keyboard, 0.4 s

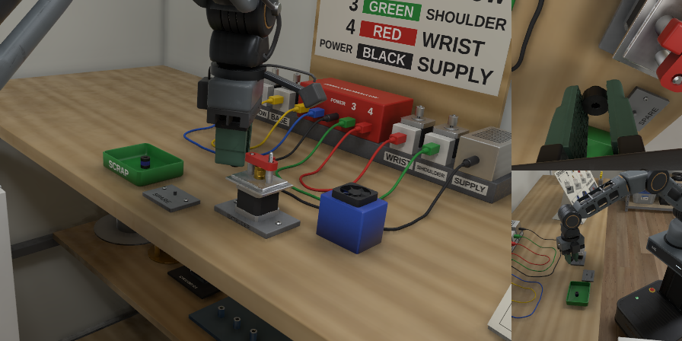R -13 249 709, -1 100 2, -17 2 -98, 20. Camera 1193, 3 36 93, 100 -7 0

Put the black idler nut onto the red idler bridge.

> d5 r20 s6 q30 x20
